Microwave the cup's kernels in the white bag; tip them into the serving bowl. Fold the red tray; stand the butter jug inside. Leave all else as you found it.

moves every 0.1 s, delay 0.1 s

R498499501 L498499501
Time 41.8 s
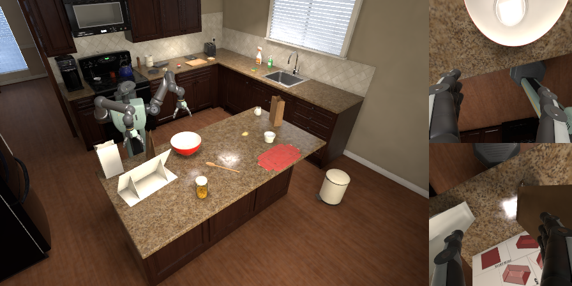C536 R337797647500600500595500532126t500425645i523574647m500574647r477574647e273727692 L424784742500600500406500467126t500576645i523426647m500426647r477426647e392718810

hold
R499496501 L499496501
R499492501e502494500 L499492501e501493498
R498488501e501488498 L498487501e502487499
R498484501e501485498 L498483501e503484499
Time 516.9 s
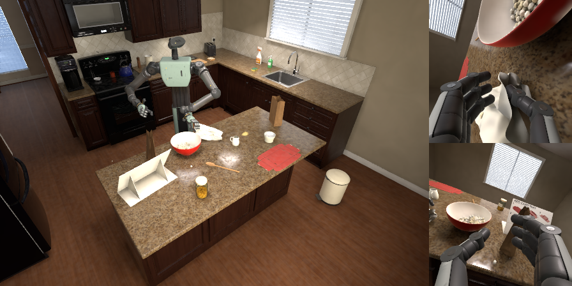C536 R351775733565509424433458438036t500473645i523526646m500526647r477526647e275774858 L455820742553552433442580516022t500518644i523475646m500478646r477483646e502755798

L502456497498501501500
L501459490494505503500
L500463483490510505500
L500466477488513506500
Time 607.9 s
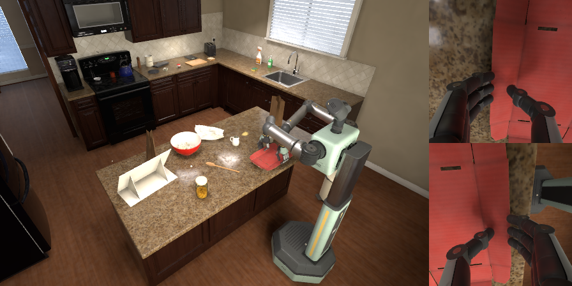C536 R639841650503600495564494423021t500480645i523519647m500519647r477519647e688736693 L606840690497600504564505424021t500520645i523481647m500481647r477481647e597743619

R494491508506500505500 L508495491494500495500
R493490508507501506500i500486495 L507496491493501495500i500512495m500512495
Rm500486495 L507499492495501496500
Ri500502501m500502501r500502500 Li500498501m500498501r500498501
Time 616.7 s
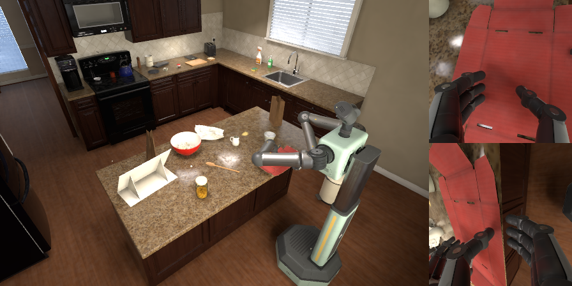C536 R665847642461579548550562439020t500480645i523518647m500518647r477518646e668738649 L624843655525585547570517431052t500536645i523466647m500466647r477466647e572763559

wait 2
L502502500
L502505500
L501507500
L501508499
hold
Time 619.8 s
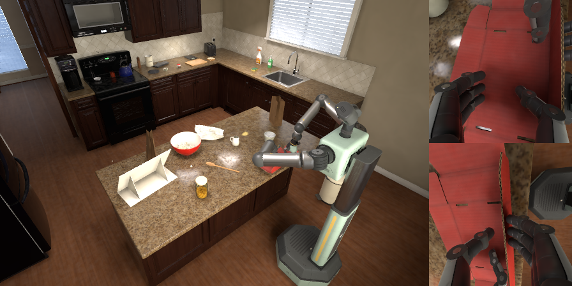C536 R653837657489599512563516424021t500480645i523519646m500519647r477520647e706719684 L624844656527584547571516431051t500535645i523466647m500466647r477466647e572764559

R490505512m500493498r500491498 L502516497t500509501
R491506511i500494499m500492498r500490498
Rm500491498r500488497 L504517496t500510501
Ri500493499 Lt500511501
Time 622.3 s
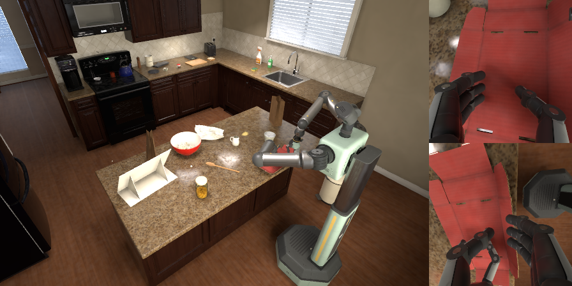C536 R657827653491599511562514423020t500480645i523518647m500518647r477518647e710711683 L624844656526584547571516431050t500534644i523466647m500466647r477465647e572764559

R493499509490496506500t500494500i500506500m500506500r500507500 L492494495494497503500t500495501i500507500m500507500r500507500
R490500513485495508500t500491499i500509500m500509500r500509500 L483486499489498504500t500490500i500510500m500510500r500510500
R488501513483494508500t500489499i500511500m500511500r500511500 L476485507484502503500t500488500i500511500m500511500r500512500
R487503511483494506500t500488500i500511500m500512500r500511500 L472492511480505502500i500507500m500507500r500508500e514473546
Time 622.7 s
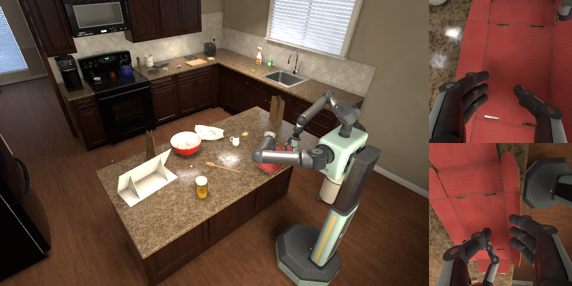C536 R653827657482598494566507425033t500474645i523525647m500524647r477525647e721715688 L618840656523590537572510431038t500529645i523474647m500473647r477473647e572760562

R485506510482495505500i500508500m500508500 L469496514478505502500t500488497i500506499m500506499r500506499
R484509508482495503500t500495500 L470499517479504505500t500498500i500501500m500501500r500501500
R484511506483496502500 L474502521481502508500t500497500i500503500m500503500r500503500e545481568
R485514504485496502500 L478506521484501510500t500493498i500504499m500504499r500505499e554485565
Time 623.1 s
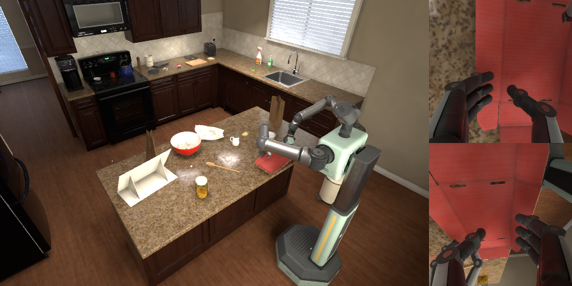C536 R645829661478592467572492431051t500465645i523534647m500534647r477534647e729725693 L605840662520598506567491427023t500521644i523480646m500479646r477479647e581750584

R489525502488497502500 L484512516488500508500t500499500i500501500m500501500r500501500e553499553
R494532501492498501500 L491518509492500505500t500497500i500501500m500501500r500501500e546511539
R497525499 L494518504495501503500t500502501e538514528
R499513498 L496511502497501502500e530511520
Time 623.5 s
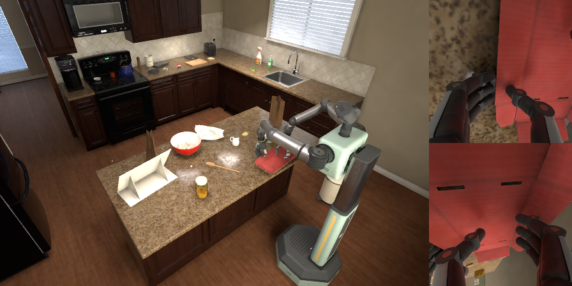C536 R641839662478585452575483436052t500464645i523534647m500534647r477534647e724736694 L599845668512599490568485429019t500518644i523482646m500482646r477482646e602748606

L498509499m500498502
Lt500501500i500495502m500496502r500495502
R498501500 Li500494503m500495503
Li500493503m500493503r500493503
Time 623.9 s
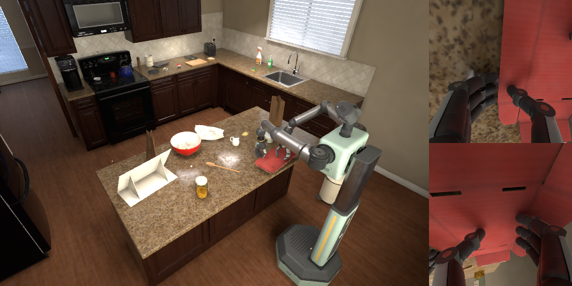C536 R641842662478585452575483436052t500464645i523534647m500534647r477534647e723738694 L598845669510599488568484429016t500520645i523487644m500486645r477486645e609749611

Li500492504m500492503
R500501500 L500508497t500499500i500491504m500491503r500492503
R500504500 Li500490505m500490504r500491504
R500504499 Li500489505m500489504r500490504
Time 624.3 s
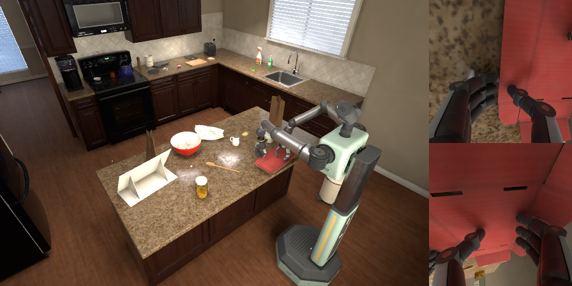C536 R641842662478585452575483436052t500464645i523534647m500534647r477534647e722739694 L598845670510599488568484429016t500521645i523487645m500487645r477486645e609749611

R500503499t500499500 Li500488504m500489504r500489503
Lt500499501i500487504m500489504r500489503
Li500486504m500488504r500489503
R500503499t500498501 Li500485504r500489504
R500505499 Lt500499500i500485504m500487504r500489503
R500508499 Li500485504r500489503
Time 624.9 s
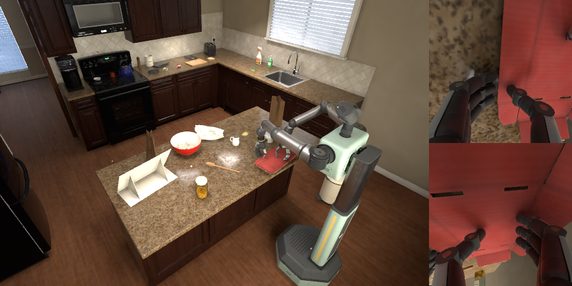C536 R641843662477585452575484436051t500465645i523534647m500534647r477534647e722739694 L598845669510599488568484429017t500519645i523485646m500485646r477484646e609749611

R500511499 Li500485504m500486503r500488503
R501513499t500497501i500499500 Li500484504
Rt500496501 Lm500486503
Rt500495501 Li500484503
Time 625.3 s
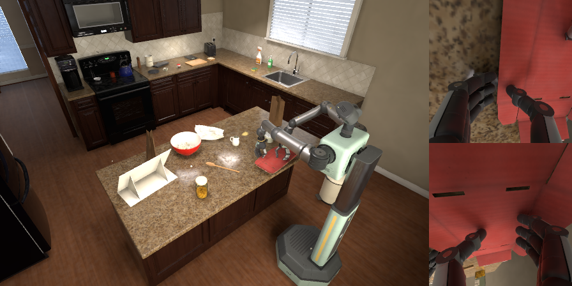C536 R641843662476585452575485435050t500467644i523536646m500534647r477534647e722740694 L599845669510599488568484429018t500519645i523484646m500483646r477482647e609749611

Rt500494501i500497500 Lt500501500m500487503
Li500484503
Rt500493502i500496501
R502514498 L498508499i500485504m500487503r500489503
R502515498t500492502i500495501 L498504499
L498504499t500501500m500488503
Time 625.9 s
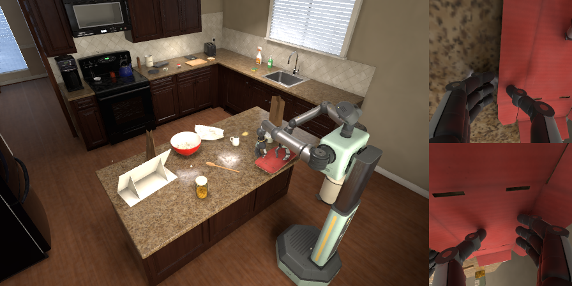C536 R641843662476585452575485435050t500466644i523536646m500534647r477534647e722740694 L599845669510599488568485428020t500519645i523481646m500481647r477481647e609749611

R502515498t500491502i500494501
Rt500490502 Li500490502m500493502r500495501
Rt500489502i500493501 Li500491502m500494502r500496501
Li500492502m500496501r500497500
Rt500488502i500492500 L498503498i500493502m500497501r500498500
L499500498i500494502m500497501r500499500
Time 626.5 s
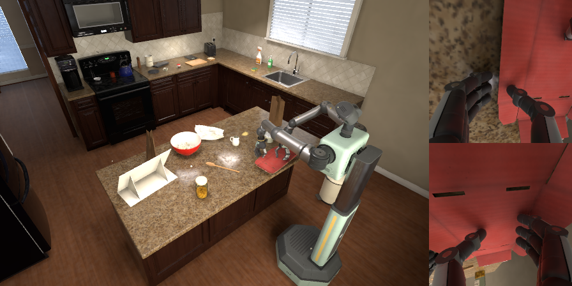C536 R641843662477585452575484436050t500466644i523536647m500534647r477534647e722740694 L598844669510599488568485428025t500520645i523478648m500477648r477477648e609749611

L499499498i500496502m500499501r500503500
Rt500487502i500491500 Li500498501m500503499r500506499
R502514498t500486502 Li500501500m500506498
Li500502499m500506498r500504499
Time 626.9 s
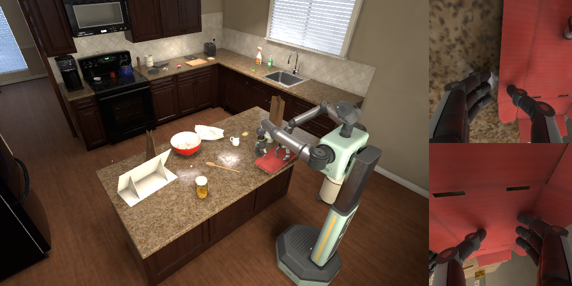C536 R641843662477585452575484436050t500467644i523537647m500534647r477534647e722739694 L598844669510599488568484428026t500520645i523475649m500476649r477478648e608748610

Rt500486502i500490500 Li500504499
Rt500485502 Li500505498
Li500505498
Ri500490500 Lm500501500
